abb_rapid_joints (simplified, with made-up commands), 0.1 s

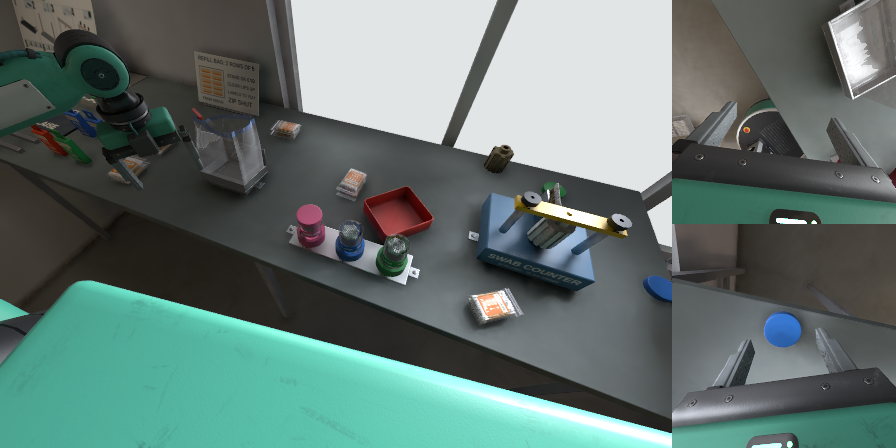R joints 88 85 -94 94 -91 83 -95, 492 -609 63, 0 0 -100, -97 -24 0, 75. L joints 125 85 -119 121 96 -94 79, 433 449 158, 0 0 -100, 69 -72 0, 110. Torso joints 577. Base. Camera 124 17 538, 57 14 -81, 24 -97 0
T_ROB_R: MoveAbsJ [87.7,85.4,-94.1,94.4,-90.6,83.3,-94.9], v10, fine, tool0;
T_ROB_R: g_MoveTo 75.2;
T_ROB_L: MoveAbsJ [125.1,85.0,-118.7,120.9,95.7,-94.0,79.0], v10, fine, tool0;
T_ROB_L: g_MoveTo 109.9;
Set_torso [577.5];
Set_base [0.0,0.0,0.0];

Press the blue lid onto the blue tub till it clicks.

T_ROB_R: MoveAbsJ [87.5,85.3,-94.2,94.5,-90.6,82.9,-94.7], v10, fine, tool0;
